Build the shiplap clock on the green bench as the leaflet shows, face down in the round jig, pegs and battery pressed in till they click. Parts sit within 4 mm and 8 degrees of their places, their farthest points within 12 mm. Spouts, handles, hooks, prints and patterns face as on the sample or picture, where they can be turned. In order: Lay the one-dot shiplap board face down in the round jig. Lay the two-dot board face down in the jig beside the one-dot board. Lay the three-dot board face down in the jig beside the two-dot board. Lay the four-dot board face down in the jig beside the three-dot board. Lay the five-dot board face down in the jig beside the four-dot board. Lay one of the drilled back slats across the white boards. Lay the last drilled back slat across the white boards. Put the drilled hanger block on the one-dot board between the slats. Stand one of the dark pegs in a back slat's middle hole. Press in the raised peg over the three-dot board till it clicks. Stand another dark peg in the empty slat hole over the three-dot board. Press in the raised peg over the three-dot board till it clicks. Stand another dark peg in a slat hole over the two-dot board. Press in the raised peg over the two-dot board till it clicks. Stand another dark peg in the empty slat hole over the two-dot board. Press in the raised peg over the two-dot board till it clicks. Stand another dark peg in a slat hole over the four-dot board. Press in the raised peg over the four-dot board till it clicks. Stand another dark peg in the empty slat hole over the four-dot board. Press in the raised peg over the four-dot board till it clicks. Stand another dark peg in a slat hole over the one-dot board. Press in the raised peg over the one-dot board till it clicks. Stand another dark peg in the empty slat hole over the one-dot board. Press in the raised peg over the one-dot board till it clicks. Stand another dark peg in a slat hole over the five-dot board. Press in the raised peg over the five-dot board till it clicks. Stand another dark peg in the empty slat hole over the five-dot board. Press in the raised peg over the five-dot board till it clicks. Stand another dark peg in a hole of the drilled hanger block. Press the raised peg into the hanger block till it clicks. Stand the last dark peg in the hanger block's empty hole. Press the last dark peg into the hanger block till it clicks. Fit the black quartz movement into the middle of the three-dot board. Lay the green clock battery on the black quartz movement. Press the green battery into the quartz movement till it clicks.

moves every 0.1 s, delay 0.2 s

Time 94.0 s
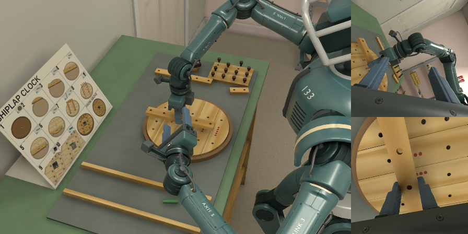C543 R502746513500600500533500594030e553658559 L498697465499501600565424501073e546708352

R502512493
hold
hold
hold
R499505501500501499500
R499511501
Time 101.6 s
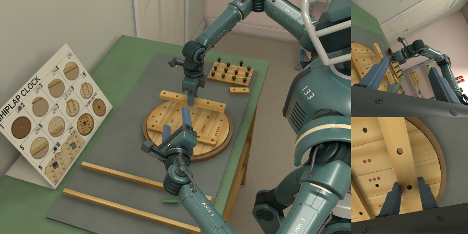C543 R514746537500600501534499594030e570663580 L498697465499501600565424501073e546707352

hold
hold
hold
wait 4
R499505501
R499511501
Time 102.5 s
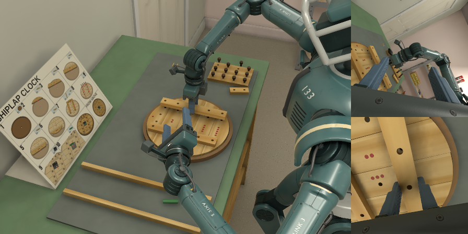C543 R514750534500600500534500594030e567665578 L498697465499501600565424501073e546707352

R499513500
R500509500
R500505500
hold
hold
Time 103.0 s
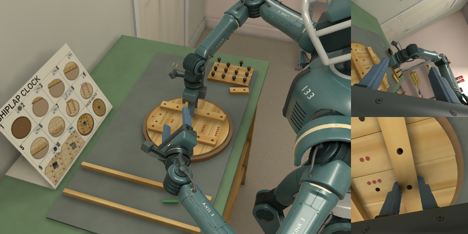C543 R514755534500600500534500594030e566667577 L498697465499501600565424501073e546707352

hold
R500500499
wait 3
R500500500500500500510
R500500500500500500508
hold
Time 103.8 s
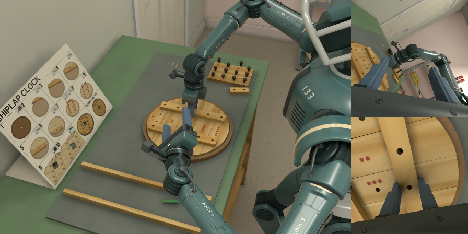C543 R514755534500600500534500594030e566667577 L498697465499501600565424501073e546707352

hold
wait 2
R501488500
R504477502
R515473513500498500500
R528477524500495500508
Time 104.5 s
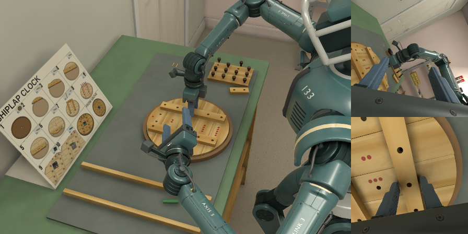C543 R514752534500600500534500594038e566666578 L498697465499501600565424501073e546707352

R537486532500493500500
R541494534500491499500
R542498535500491499500e553513526
R542499536500490500500
R543501536500490500500
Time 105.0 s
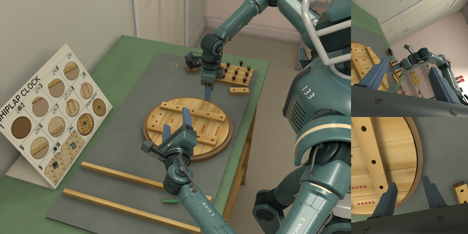C543 R531744548500600500523500597046e585663589 L498697465499501600565424501073e546707352

R542502535500491499500
R540505535500492499500
R539509533500493499500
R527515523500496499500
R514519511
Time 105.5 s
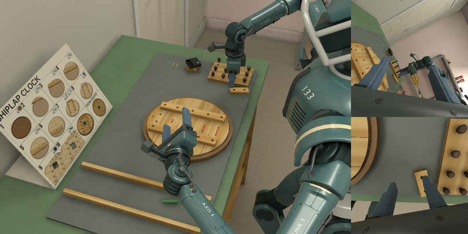C543 R553745567499600499506501600046e617673598 L498697465499501600565424501073e546708352

R504514504
hold
hold
hold
hold
hold
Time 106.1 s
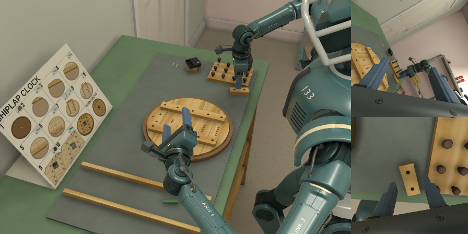C543 R559751572500600499504501600046e627678597 L498697465499501600565424501073e546708352

R500508500500499500500
R500516499
R500520500501499500500
R500518500
R500515500
R500511499
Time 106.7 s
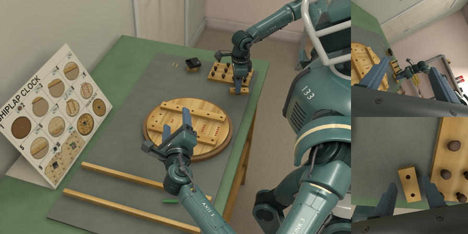C543 R558757572500600500503500600046e625678597 L498697465499501600565424501073e546708352

R500506500
hold
hold
R500500500500500500460
R500500500500500500460
